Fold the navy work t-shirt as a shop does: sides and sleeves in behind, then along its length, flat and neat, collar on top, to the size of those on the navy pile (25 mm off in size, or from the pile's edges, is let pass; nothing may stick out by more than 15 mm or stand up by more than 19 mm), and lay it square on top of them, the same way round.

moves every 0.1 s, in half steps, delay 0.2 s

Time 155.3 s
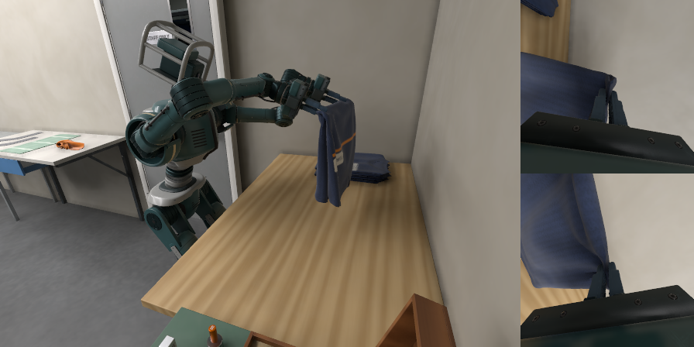C524 R550547461586540468534409477007e455524421 L576545500590539481535409477007e525576565

Le473552430
L499498497e467550429
Le462544428
L498498499499500497500e459536428
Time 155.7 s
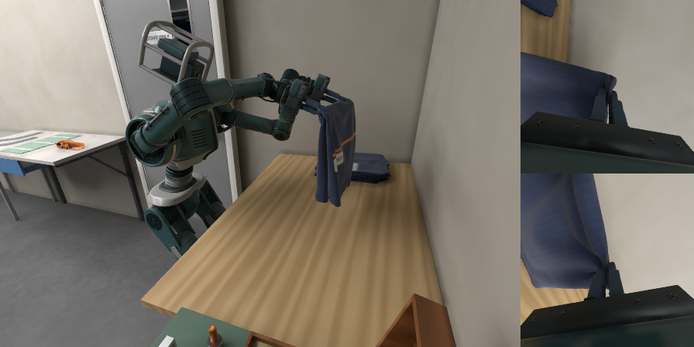C524 R550546461586540468534409477007e455524421 L576545500590539481535409477007e520587551

Le454530425
Le460520438
hold
hold
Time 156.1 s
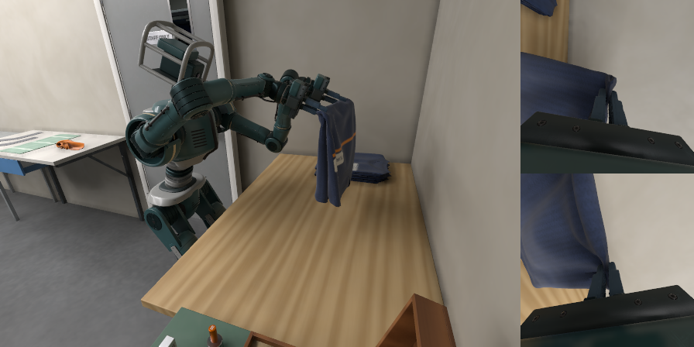C524 R550547461586540468534409477007e455524421 L576545500590539480534409477007e511593536

hold
hold
hold
hold
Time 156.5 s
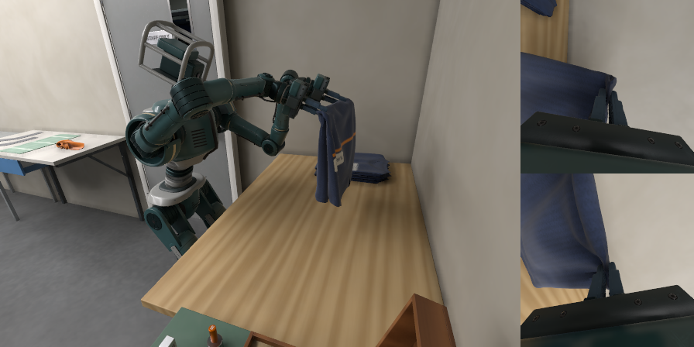C524 R550546461586540468534409477007e456524421 L576545500590538481534409477007e510594535

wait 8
B500503501
B501507502
B502512504
B503517505
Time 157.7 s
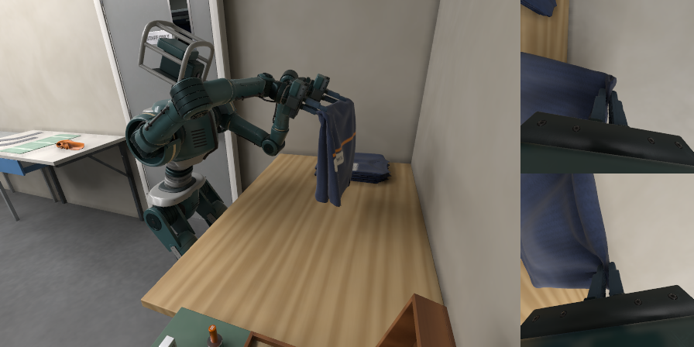C524 R550546462586540468534409477007e456524422 L576545500590538481534409477007e511594537

B503521507
B504525508
B505528509
B505531510
